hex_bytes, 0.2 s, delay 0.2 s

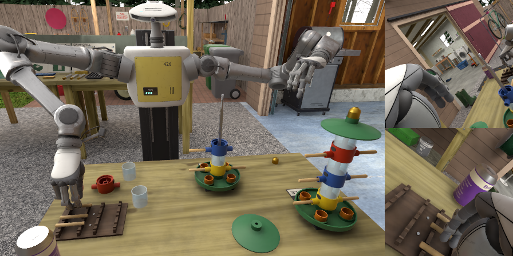R -324 463 523, 0 100 0, 12 0 -99, 21, tips 15 32 134, 25 69 136, 7 69 135, -11 43 71. L 354 200 771, -34 87 -37, 59 50 64, 66, tips 12 -10 134, 25 -92 136, 7 -92 135, -11 -44 72. Base. Camera 513, 1 41 91, 100 -1 0

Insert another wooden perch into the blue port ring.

7FE7FE838800800800E448078188007FB7CE8018007D68008008008008008008008008008005C9800800800800800800800800800800800800800800800
